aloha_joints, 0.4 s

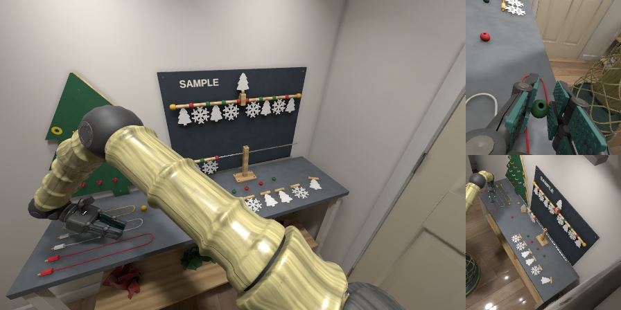R joints 113 -12 26 69 -34 -106 -7, 720 -20 81, -57 -63 -52, -75 67 0, 22. Torso joints 560. Base. Head -41 31. Camera 118 -59 653, 65 -56 -51, -65 -76 0
[1.980, -0.205, 0.449, 1.210, -0.591, -1.848, -0.123, 0.20, 0.560, 0.000, 0.000, 0.000, -0.713, 0.534]

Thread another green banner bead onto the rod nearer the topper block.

[2.019, -0.179, 0.455, 1.262, -0.616, -1.776, -0.133, 0.17, 0.561, 0.000, 0.000, 0.000, -0.711, 0.534]
